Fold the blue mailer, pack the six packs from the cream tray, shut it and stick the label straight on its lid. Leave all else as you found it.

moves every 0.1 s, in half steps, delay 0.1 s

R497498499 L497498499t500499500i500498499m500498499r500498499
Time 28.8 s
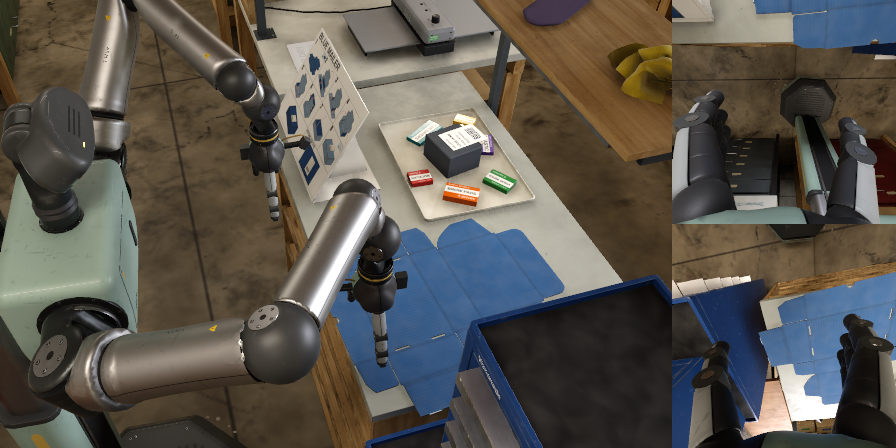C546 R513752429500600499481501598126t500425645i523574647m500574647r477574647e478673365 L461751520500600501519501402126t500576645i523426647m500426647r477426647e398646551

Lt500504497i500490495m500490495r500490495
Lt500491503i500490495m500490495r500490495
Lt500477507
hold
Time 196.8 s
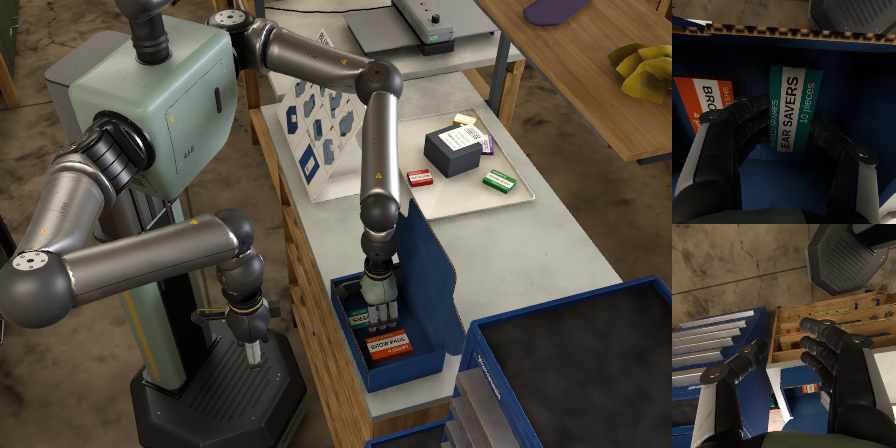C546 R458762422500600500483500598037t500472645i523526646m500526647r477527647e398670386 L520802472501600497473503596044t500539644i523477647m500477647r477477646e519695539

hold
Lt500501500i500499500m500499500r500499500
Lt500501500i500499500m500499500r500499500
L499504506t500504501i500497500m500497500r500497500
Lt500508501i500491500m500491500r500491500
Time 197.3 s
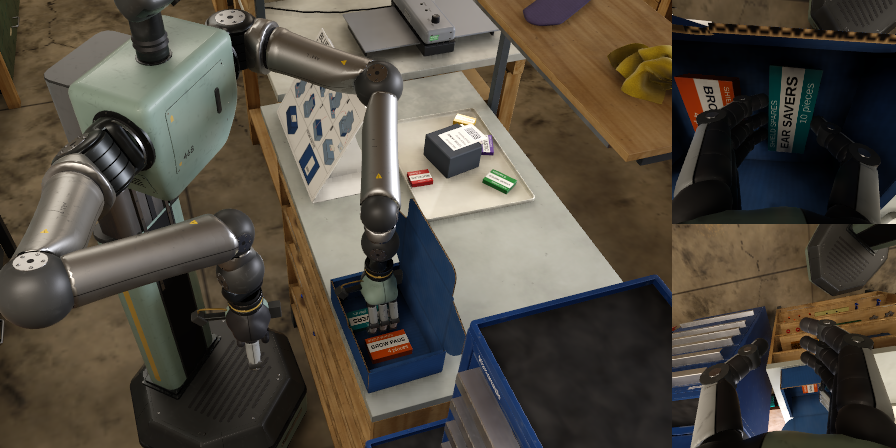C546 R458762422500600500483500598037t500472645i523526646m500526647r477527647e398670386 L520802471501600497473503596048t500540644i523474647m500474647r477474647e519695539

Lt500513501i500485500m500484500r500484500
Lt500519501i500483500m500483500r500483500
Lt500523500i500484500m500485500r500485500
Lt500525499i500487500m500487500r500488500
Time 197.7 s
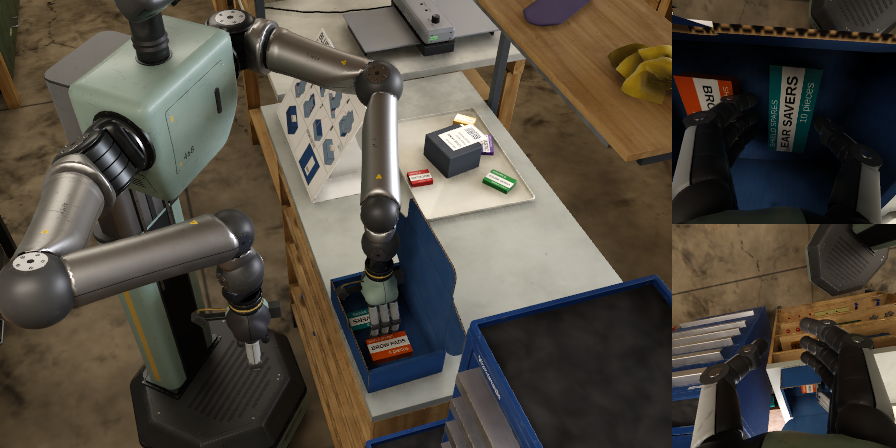C546 R458762422500600500483500598037t500472645i523526646m500526647r477527647e398670386 L520801471501600497473503596071t500547645i523459647m500459647r477458647e519695539

Lt500524497r500492500
Lt500519496
Lt500512497
Lt500494501
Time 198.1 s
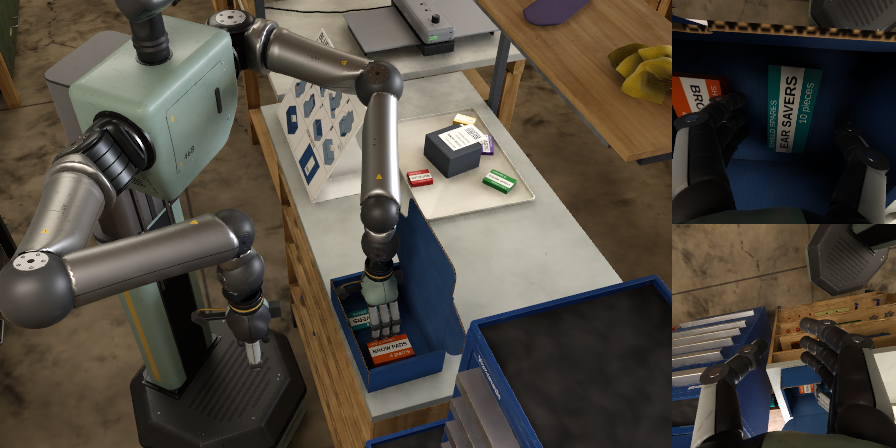C546 R458762422500600500483500598037t500472645i523526646m500526647r477527647e398670386 L520802471501600497473503596104t500570643i523449647m500449647r477449647e519696539

L497492507t500486502r500501500
L499448506t500477503i500503500m500504500r500504500
L499400503t500472501i500508500m500509500r500509500
L498380508t500471499i500512500m500512500r500512500e507430519
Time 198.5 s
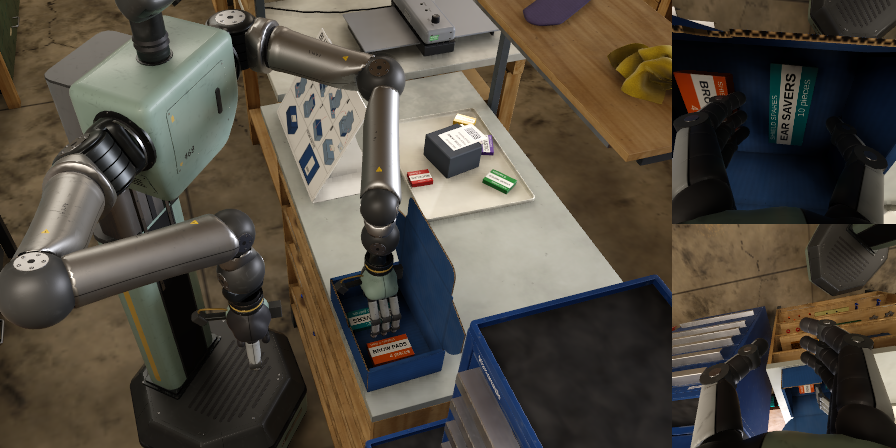C546 R458762422500600500483500598037t500472645i523526646m500526647r477527647e398670386 L520795472501600497473504596089t500556645i523450647m500450647r477451647e520693540

L494390520t500504500i500497500m500497500r500496500e506432525
L484420547t500509500i500494500r500493500e509436541
L473454578i500492500r500491500e513448560
L467478603t500505499i500496499e519468580
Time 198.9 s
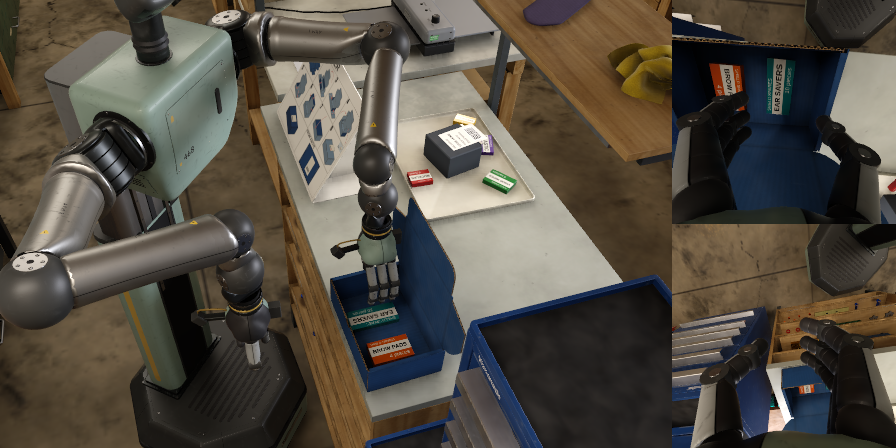C546 R458762422500600500483500598037t500472645i523526646m500526647r477527647e398670386 L517775478501600496473504596081t500550646i523451647m500451647r477451647e522678548

L466492617e520488593
L469498622e515498597
L473500624e509498602
L478500621
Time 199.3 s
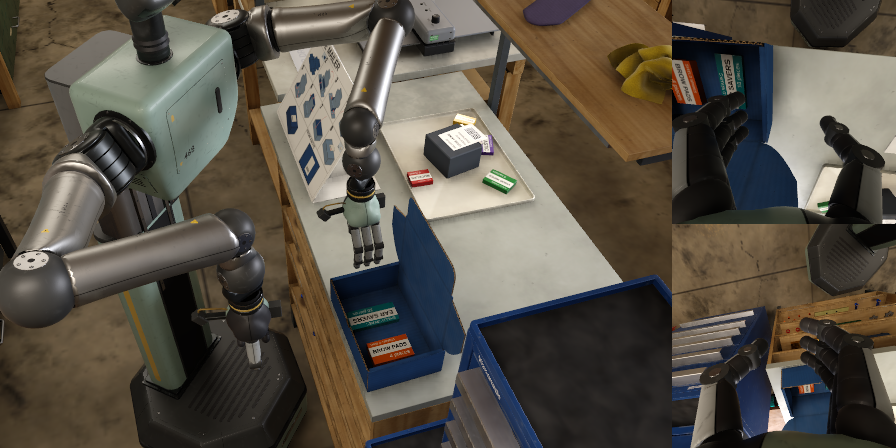C546 R458762422500600500483500598037t500472645i523526646m500526647r477527647e398670386 L510773503501600496473504596086t500553645i523448647m500449647r477449647e526674569

L488500618
L518500609
L548498597502502499500e481502606
L573500589e475502597
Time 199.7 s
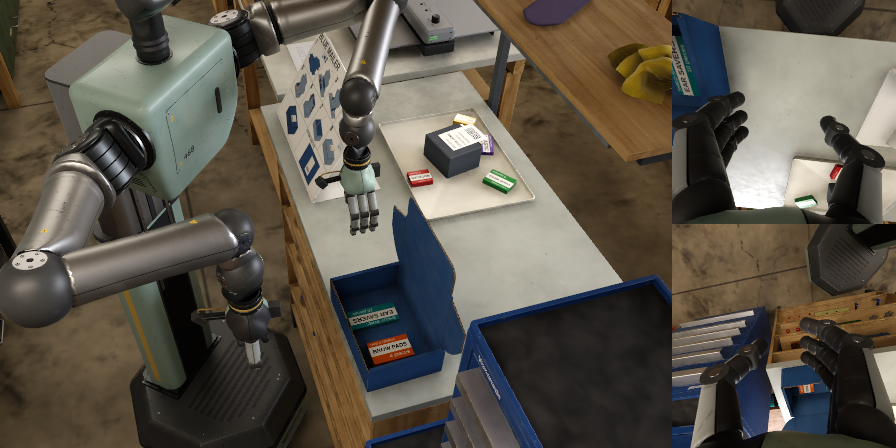C546 R458762422500600500483500598037t500472645i523526646m500526647r477527647e398670386 L511773527501600496473504596086t500553645i523448646m500449647r477449647e525675593

L588500582500502500500e471506591
L596498580500504500500
L596498580
L593498579502502499500
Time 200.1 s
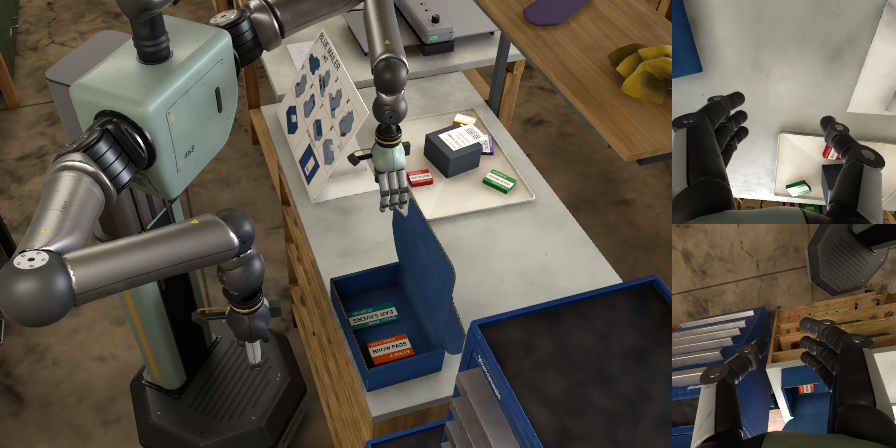C546 R458762422500600500483500598037t500472645i523526646m500526647r477527647e398670386 L530773545500600496475504597086t500553645i523448646m500449647r477449647e518676614

L591500583502504499500
L581500589e478506537
L568500599501502497500e472504543
L550500605501502497500
